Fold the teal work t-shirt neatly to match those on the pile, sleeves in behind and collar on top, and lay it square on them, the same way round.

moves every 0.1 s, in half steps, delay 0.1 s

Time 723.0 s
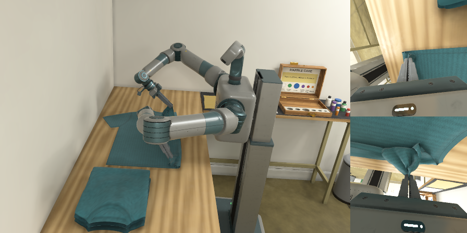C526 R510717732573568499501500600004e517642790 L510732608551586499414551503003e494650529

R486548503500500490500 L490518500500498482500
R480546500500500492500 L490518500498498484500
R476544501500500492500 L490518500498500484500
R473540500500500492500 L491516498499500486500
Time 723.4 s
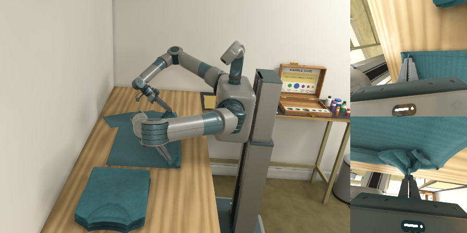C526 R508724733577564499501500600004e513648788 L509735608559581500419559502003e492654531

R473536500500500492500e466526469 L493516497499500486500
R473532500 L493514497499498488500
R478526501501500496500 L494512499498498490500
R484516502
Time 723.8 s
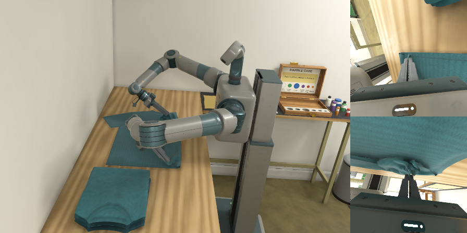C526 R504731733580560499501500600004e508653784 L507738608565576499424565501003e490657533

hold
hold
R502500500
hold
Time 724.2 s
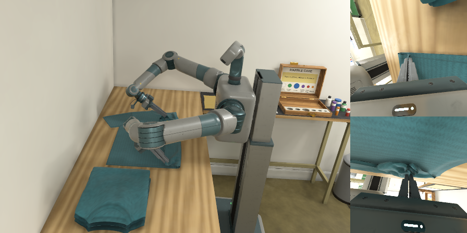C526 R502733733581559499501500600004e506654782 L506739608567574499426567500003e489659534

hold
R495498497500498498500
R487496497499498496500
R478494495499498494500
R472494494499500494500
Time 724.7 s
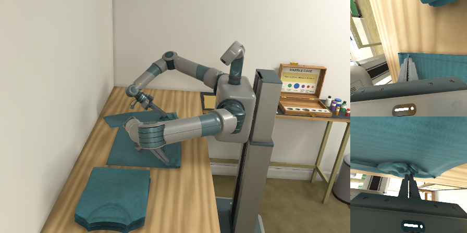C526 R501733733581558499501500600004e505655781 L506739608567574499426567500003e489659534

R466494495499500494500
R464496496500500492500
R464500494500500492500
R464504494500500492500
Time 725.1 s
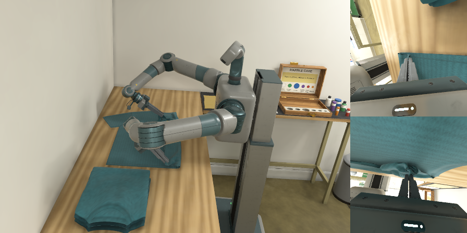C526 R496732732583555499501501600004e502656778 L506739608567574499426567500003e489659534

R466506495501500494500
R470508494501500494500e470518458
R474508495
R479506497501498496500
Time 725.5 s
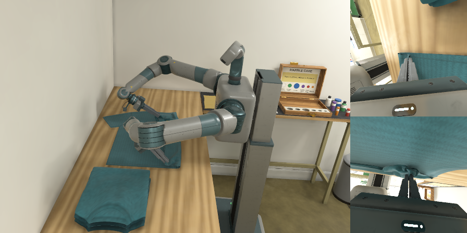C526 R490733732586552499501500600004e498660772 L506739608567574499426567500003e489659534

R485504497
hold
hold
hold
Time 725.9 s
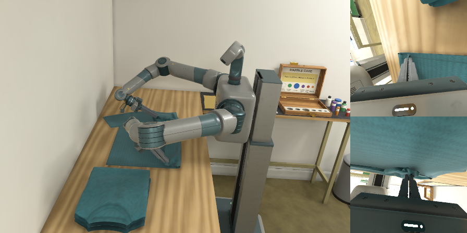C526 R487734731587550500500500600004e495661768 L506739608567574499426567500003e489659534

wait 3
R502498502
hold
hold
R494498501498502500500
R485498499
R477500497
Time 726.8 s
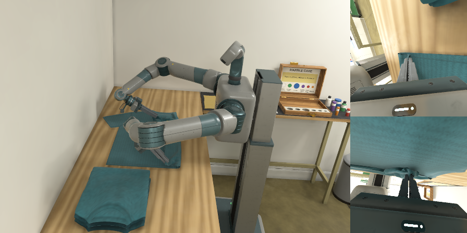C526 R487734731587550499501500600004e495661768 L506739608567574499426567500003e489659534

R470500496
R464502496e476512458
R462504496e470506447
R462508496e468504441
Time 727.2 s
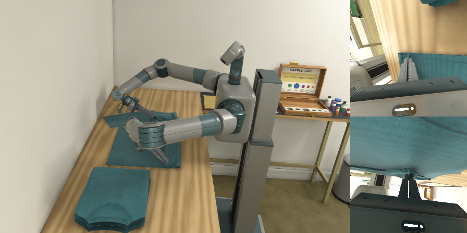C526 R482734731587550498501501600004e493663765 L506739608567574499426567500003e489659534

R466512495e470504441
R470512496e473502443
R475510497e479504451
R484504500e481506463
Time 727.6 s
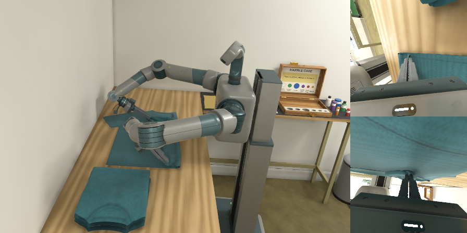C526 R476737730587549498501501600004e489663757 L506739608567574499426567500003e489659534

R492502500
hold
hold
hold
R510490500e506500509 L504496501
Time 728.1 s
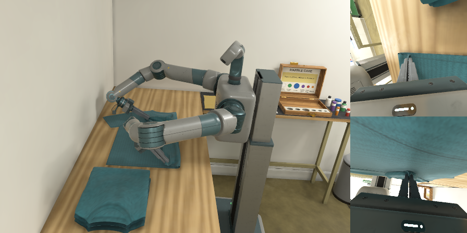C526 R474737730587550499501501600004e488662754 L506739608567574499426567500003e489659534

R520480500502500502500e512494524 L508492500502500502500
R531470499501500504500e517482537 L512488499
R538466498 L515484501
R542462497501500504500 L515484501500500502500
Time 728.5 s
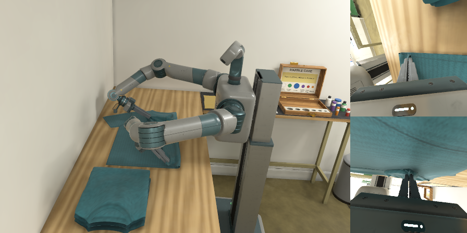C526 R477735730586551499501500600004e489661757 L507738608566575500425566501003e490658533

R545460498 L515484501
R549456497501500504500 L516484500498500502500
R552454496 L518482500
R559452497499500504500 L520480500499500504500
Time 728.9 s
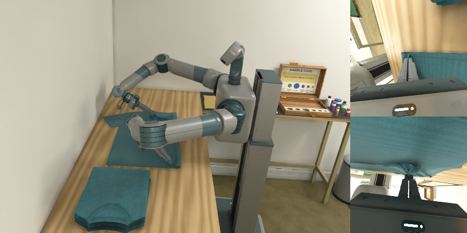C526 R484729730585553500501499600004e493654764 L509735608566575500425566501003e491657532

R561450499e534456544 L523480501
R567450497498502502500e536454543 L525480501
R571450498498502502500 L527480500500500502500
R577452497 L529480500
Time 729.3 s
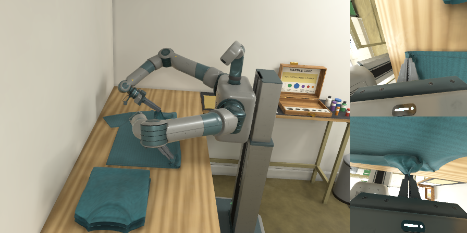C526 R493721729584554499501500600004e499647771 L513733608564577499423564501003e492655531

R582454498500500502500 L531480499500500502500
R587458497500500502500e545468543 L533480499
R590462498e546466541 L533482499
R594466497 L533484499500500502500e505488497
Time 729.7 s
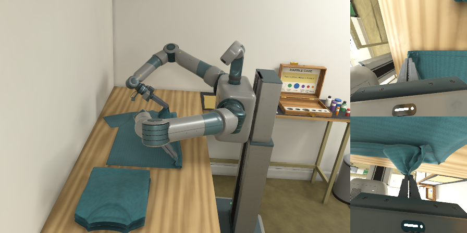C526 R505715729583556499501500600004e506641779 L517730608563577499423563501003e493653530

R596472497 L534488498e505488497
R598478497 L535490500
R598486497 L535492500
R596492499 L533496501
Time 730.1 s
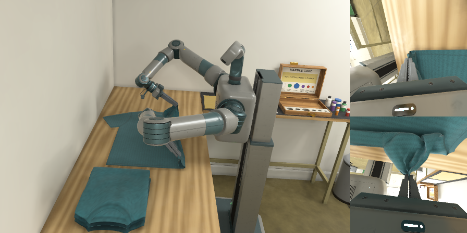C526 R520711728583556499501500600004e514636786 L522728608563578500422563501003e494651529

R594498497e541524546 L531498499
R592506498 L528502498
R589512496 L526502498
R584516498e531538536 L525504501
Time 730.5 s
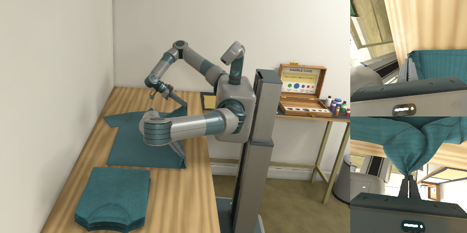C526 R534711728583556499501500600004e521638793 L527728608563578500422563501003e495651528

R579518497e528544533 L522506499
R571520496 L520508500
R565524498 L518508500500500498500
R559524497 L518508500
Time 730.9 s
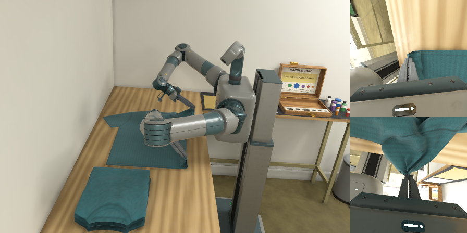C526 R546714728583556499501500600004e526644798 L530729608563578500422563501003e495652528

R555526498 L516508498
R551524497500500498500e509534512 L514508499
R547524498e509540512 L512508499
R542522497e509540512 L512508499500500498500
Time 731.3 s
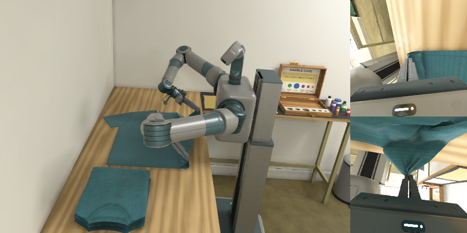C526 R555718727583555499501500600004e528648801 L532730608563577499423563501003e494653528

R538522498 L510508500
R534520496 L510506500
R530518497 L508504498
R522512497 L506502499
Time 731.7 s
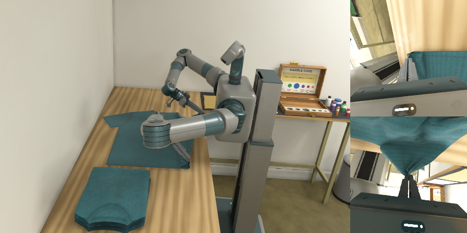C526 R560722727584555499501500600004e529654802 L533732608564577499423564501003e494654528

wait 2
L502500500
hold
R502498500500500498500
hold
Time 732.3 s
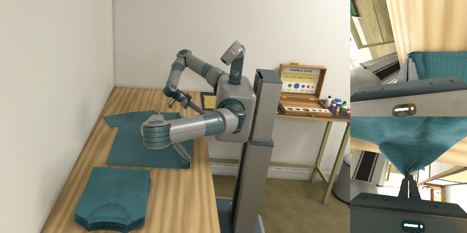C526 R562723727584555499501500600004e530655803 L534732608564577499423564501003e494654528

hold
R507500496502500498500 L504498499
R515500495501500494500 L506498499502500498500
R524500490502500489500
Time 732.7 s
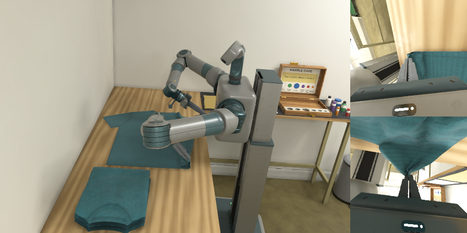C526 R562723727584554499501500600004e530655803 L534732608564577499423564501003e494654528

R530500489501500485500 L508500498
R534498486501500485500 L508500500500500498500
R536498486499500486500 L510500500500500498500
R532498487499500486500 L508498500
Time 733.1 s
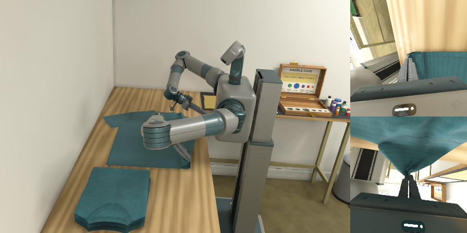C526 R566723725587548499501499600004e527658801 L534732608565576500424565501003e494655528

R528500490499500488500 L508498498500500498500
L506498499
hold
R506498499
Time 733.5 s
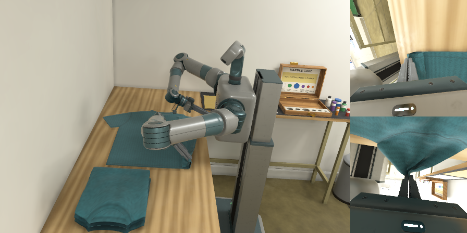C526 R571723724591542499501500600004e525661800 L535732608566575499425566501003e494655528

hold
hold
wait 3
R492498500 L500498500
R484494502498500502500 L496496501
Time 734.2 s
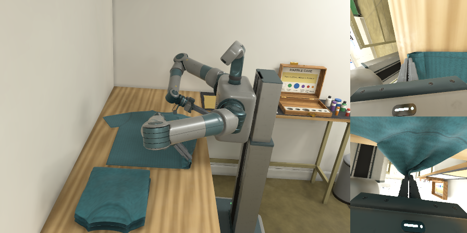C526 R571723724591542499501500600004e525661800 L536732608566575499425566501003e494655528

R474492502499500504500 L494494499
R470490503 L492494500
R464490504501500506500 L492494500500500502500
R460490503 L489494498
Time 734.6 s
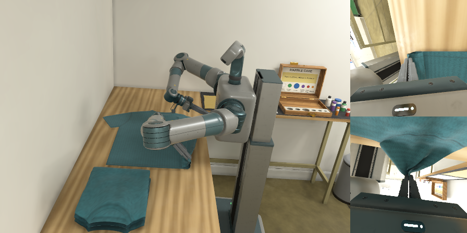C526 R568722724590543499501500600004e526660801 L535731608566575499425566501003e494655528

R456488504501500506500 L487494499
R452486505499500506500 L487492499
R448484506 L485492499500500502500
R444482506499500506500 L485492499
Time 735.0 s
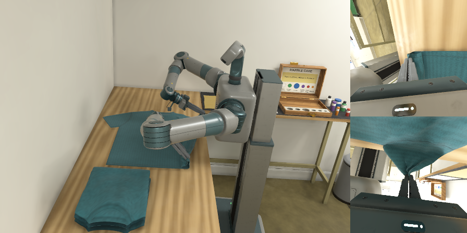C526 R561721725589546499501500600004e525658800 L533731608565576500424565501003e494654528

R440480505e487480489 L484492500
R433478505501500504500e482474484 L482492500e498488502
R429478504501500504500 L480492500
R425476504 L480494500
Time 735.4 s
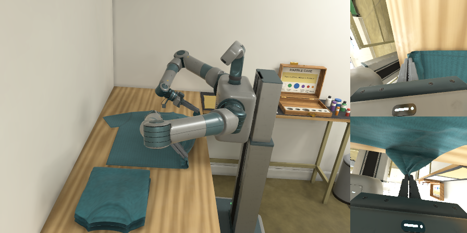C526 R551718726588548499501500600004e524655799 L530730608565576500424565501003e495653527

R421478505 L477494499
R419478504500498502500e470482474 L477496499
R417482504e464486469 L473498500
R415488503e462488468 L473500500
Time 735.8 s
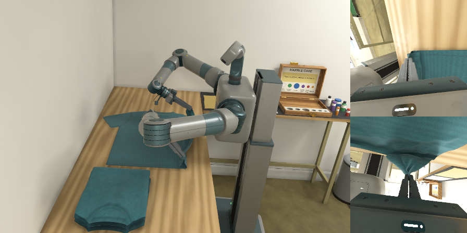C526 R539714726587549498502500600004e521653796 L526729608565576500424565501003e494652528

R415496503e462496468 L471502498
R417504504e462504468 L471504498
R419514504500500500500e459512464 L469508501
R423520503e459514462 L469510501
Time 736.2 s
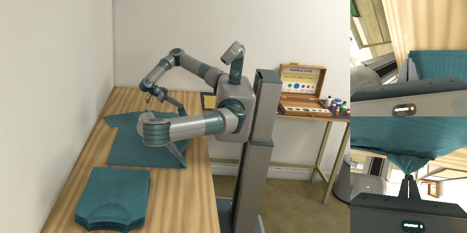C526 R525713727587550499501500600004e515651791 L521729608565576500424565501003e494652529

R427528502e459520462 L469512501500500498500
R431532503500500500500e458522460 L471514498
R435538502502500498500e458526458 L471514500
R439540503 L473516500500500498500
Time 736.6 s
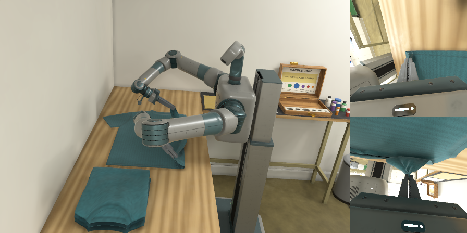C526 R513717728587549499501500600004e510654786 L516731608565576500424565501003e493653530

R443542502 L475516499
R449542501500498498500 L477516499500500498500
R453540502500500498500 L480516500500500498500
R457540501499500496500 L482516500500500498500
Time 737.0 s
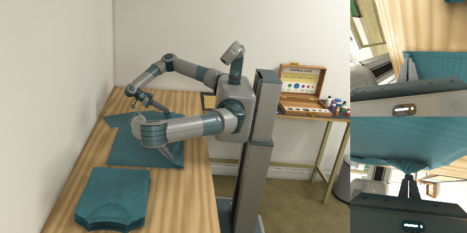C526 R504724728588547499501500600004e504658780 L512734608566575500425566501003e491655532

R462538502 L484516500500500498500
R465538500502500498500 L485514499500500498500
R469534501502498498500 L488514501
R471532500e473526461 L488512501500500498500
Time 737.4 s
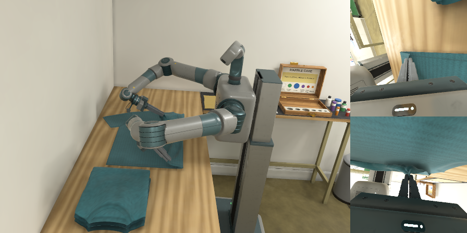C526 R497730728589546498502500600004e500664775 L509736608567574499426567501003e490657533

R474528502500498498500e475520463 L490512500
R478526501500500498500 L490510500500500498500
R486518501
hold
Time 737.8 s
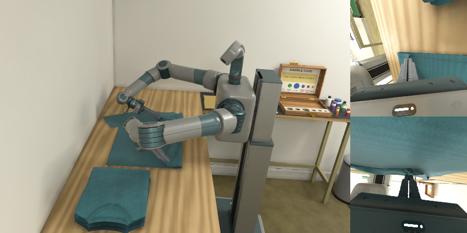C526 R492735729590544499501500600004e496667770 L507738608568573499427568501003e489659534

hold
hold
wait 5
R498500500 L500500498
R494502501 L495500495500498498500
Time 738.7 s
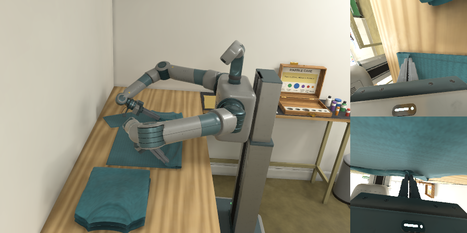C526 R491736729590544499501500600004e496668769 L507739608568573499427568501003e489659535

R490504500500500502500 L492502494
R486506501e490500482 L490502492
R484506504501500504500e487496480 L490502492
R484506504 L488502490502500498500
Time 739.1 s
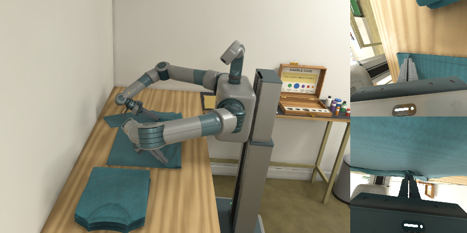C526 R490737729590544499501500600004e495669768 L505739608569573500427569500003e489660534

R486504503 L488500492
R488504503 L490500494
L495500495
hold
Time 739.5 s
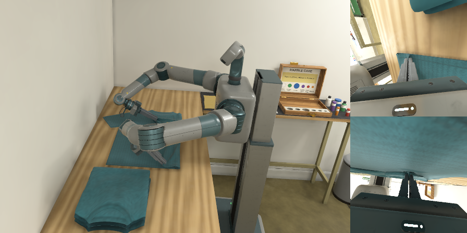C526 R487738729589545499501500600004e494668766 L503740606570572500428570501003e489661534

hold
hold
hold
R500500500500500502510 L502500502498500500511
R498502500 L502500502498502500500
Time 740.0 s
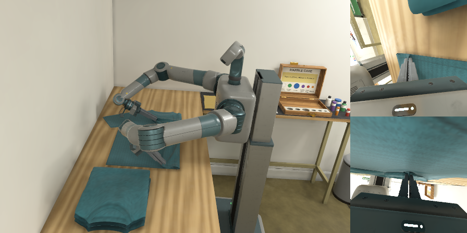C526 R487738729589545499501500600004e494668766 L503740606570572500428570501003e489661534

R494502501499498504500 L500498502
R490502500499498506504 L496496501498502500503
R478500501500500510500 L488494501
R465500500501500514504 L482492500500500502504
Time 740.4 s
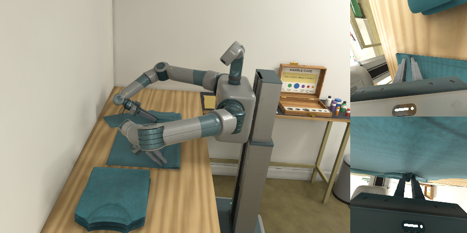C526 R486739730588547500501500600018e494668765 L503740606570572499428570501016e489661534

R449498501500500518500e487486476 L471490500501500504500e494490510
R441498501499500523514 L463486500500500508516e495484507
R447492500499500523500 L463482500500500510500e494478512
R459488499500500520500 L465480500501500512500
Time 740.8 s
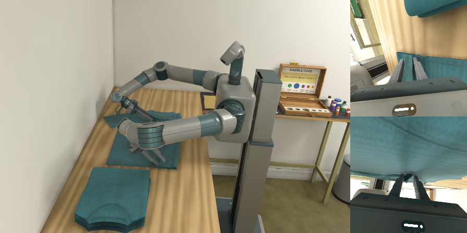C526 R479739730584554499501500600036e492666763 L499738606569573499427569501036e488659535

R469484501500500518500 L467474501501500512500
R471478500500500518500 L466468502499500515500
R469476501500500520500 L461466501500500516500
R467476501501500522500 L455464502500500518500
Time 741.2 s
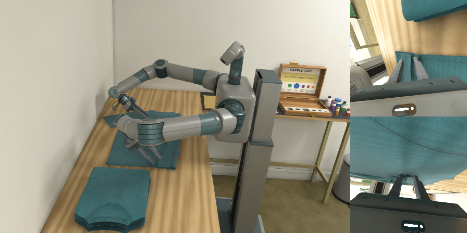C526 R472737730578562499501500600036e492662763 L493735606564577499423564501036e488655536

R461472501502500526500 L449464501500500520500
R457470499500500529500 L445460502501500522500
R449466499501500533500 L441460503499500525500
R445462500500500535500 L435460502500500527500
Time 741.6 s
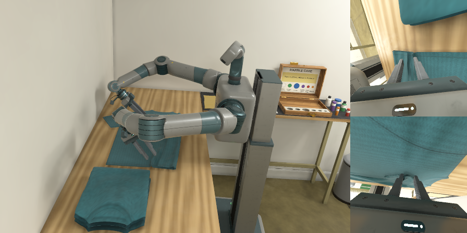C526 R466733730569572500501500600036e493657764 L485730607555583499417555501036e489651536

R439460501501500539500e509452504 L429464504500500529500e499462513
R433456501499500541500e512450508 L423466505500500529500
R426456500499500543500e512452506 L419470506501500531500
R422458499500500545500e514456507 L417474504499500531500
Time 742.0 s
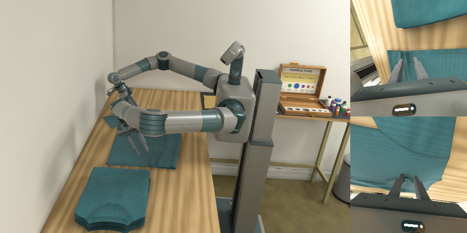C526 R457728730554584500501500600036e495650766 L474724607543590499410543501036e490645537

R420460500500500547500e514460509 L415480505499500531500
R418464502500500547500e514464509 L417486504499500531500
R422468501500500545500 L419492504501500531500
R424474501499500543500 L425498504500500529500
